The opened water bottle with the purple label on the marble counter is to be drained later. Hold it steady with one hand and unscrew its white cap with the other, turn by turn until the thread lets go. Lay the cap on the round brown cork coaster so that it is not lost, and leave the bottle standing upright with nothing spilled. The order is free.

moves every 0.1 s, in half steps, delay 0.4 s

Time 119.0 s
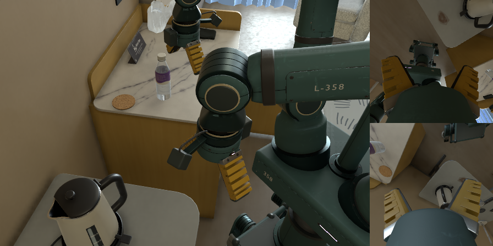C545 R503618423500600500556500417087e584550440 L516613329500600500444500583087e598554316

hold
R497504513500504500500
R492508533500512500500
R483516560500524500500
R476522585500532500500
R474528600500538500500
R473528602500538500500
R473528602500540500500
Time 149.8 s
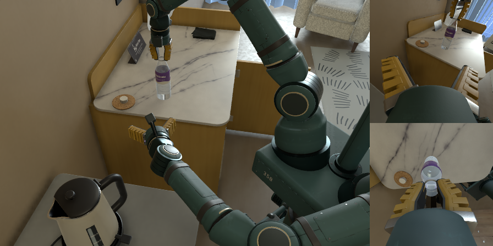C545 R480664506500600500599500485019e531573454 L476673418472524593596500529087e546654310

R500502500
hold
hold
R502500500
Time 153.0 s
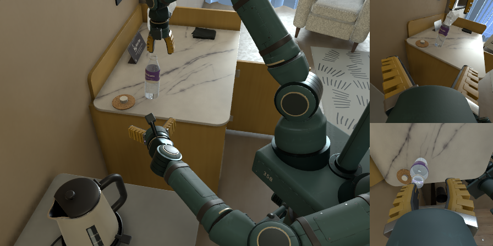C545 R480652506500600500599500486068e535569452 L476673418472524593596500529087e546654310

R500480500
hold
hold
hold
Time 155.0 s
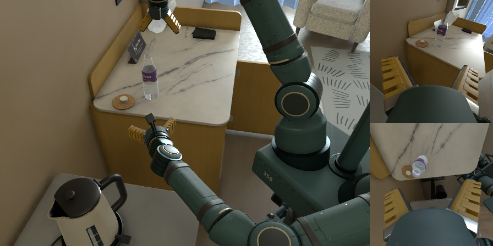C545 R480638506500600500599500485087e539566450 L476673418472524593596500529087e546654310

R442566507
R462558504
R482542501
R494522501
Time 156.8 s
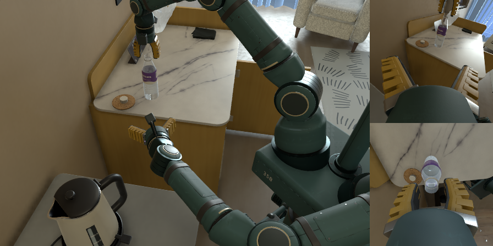C545 R466664507500600500599500485048e524581455 L476673418472524593596500529087e546654310

hold
hold
hold
hold
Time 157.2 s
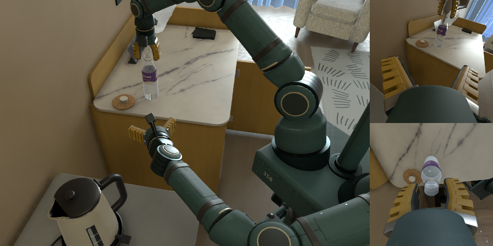C545 R466665507500600500599500485048e524582456 L476673418472524593596500529087e546654310

R500502500
hold
R500502500500500500493
R500502500500500500504
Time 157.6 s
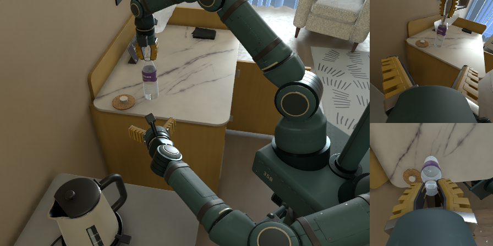C545 R466665507500600500599500485022e524582456 L476673418472524593596500529087e546654310

hold
hold
hold
hold
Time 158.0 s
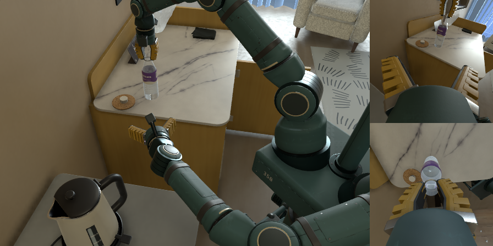C545 R466665507500600500599500485022e524582456 L476673418472524593596500529087e546654310

hold
R506494499
R512488499
R522484498
R531486498
R534490497
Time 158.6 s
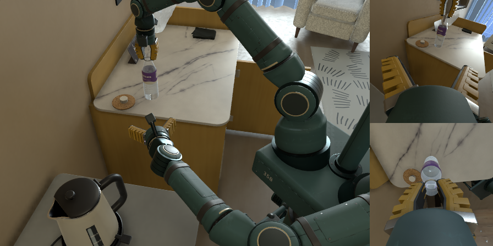C545 R466665507500600500599500485022e524581455 L476673418472524593596500529087e546654310

R534500497
R524506498
R514510498
R504510499
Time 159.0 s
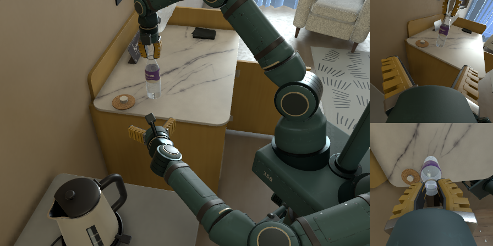C545 R471662507500600500599500486022e528577455 L476673418472524593596500529087e546654310

R502508500
hold
hold
R500502500
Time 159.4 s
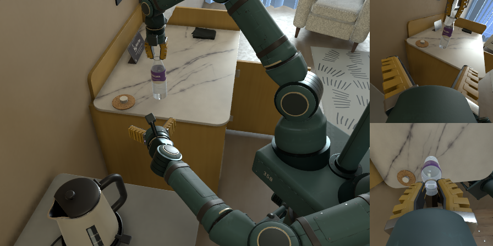C545 R476664506500600500599500485022e529576455 L476673418472524593596500529087e546654310

hold
R500504500500500500520
hold
hold
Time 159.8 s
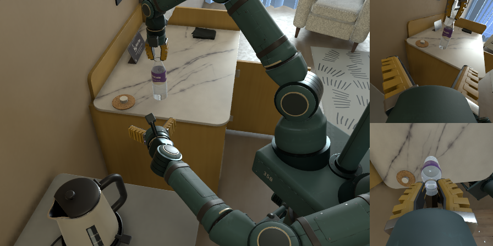C545 R476665506500600500599500485022e529576455 L476673418472524593596500529087e546654310

hold
hold
R500500500
hold
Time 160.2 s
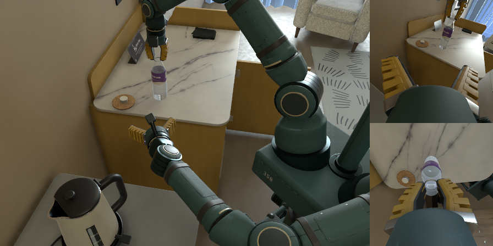C545 R476665506500600500599500485022e529576455 L476673418472524593596500529087e546654310

hold
hold
R500482500500500500510
R500462500
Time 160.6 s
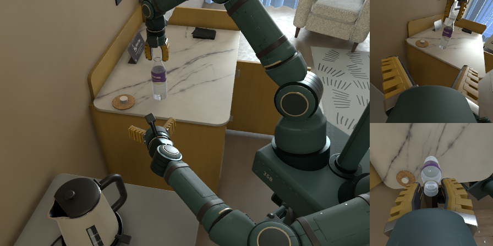C545 R476665506500600500599500485040e529576455 L476673418472524593596500529087e546654310

R500438500
R500422500500500500540
R500412500500500500536
R500414500
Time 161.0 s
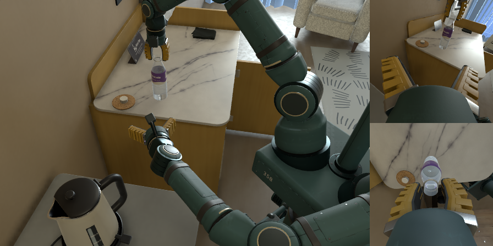C545 R476663506500600500599500485040e530574454 L476673418472524593596500529087e546654310

R500430500
R500450502
R500476500
hold
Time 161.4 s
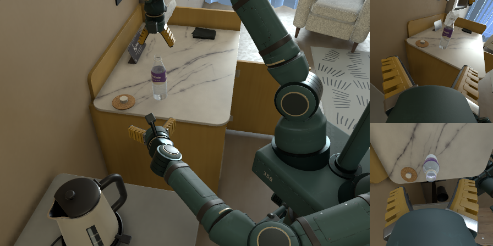C545 R476646506500600500599500485087e535569452 L476673418472524593596500529087e546654310

hold
hold
hold
hold
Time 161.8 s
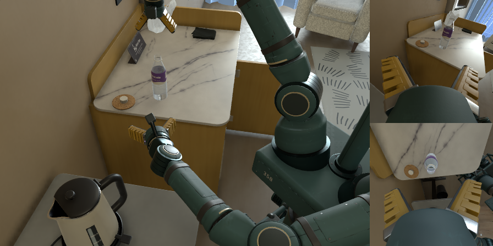C545 R476637506500600500599500485087e536568451 L476673418472524593596500529087e546654310

hold
hold
hold
hold
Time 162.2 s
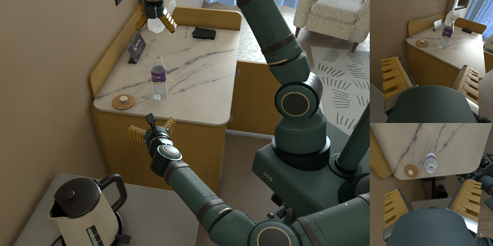C545 R476637506500600500599500485087e536568451 L476673418472524593596500529087e546654310

hold
hold
hold
hold
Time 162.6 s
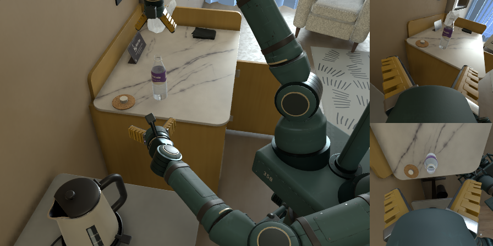C545 R476638506500600500599500485087e536568451 L476673418472524593596500529087e546654310

done
